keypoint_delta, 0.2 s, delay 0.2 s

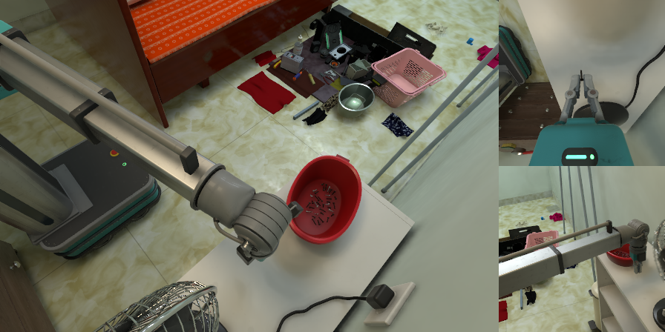R 37 579 133, 1 100 0, 69 0 -72, 4. Camera 649, 3 86 51, 100 -4 0

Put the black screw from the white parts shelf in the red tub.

R500484500503500497497500503
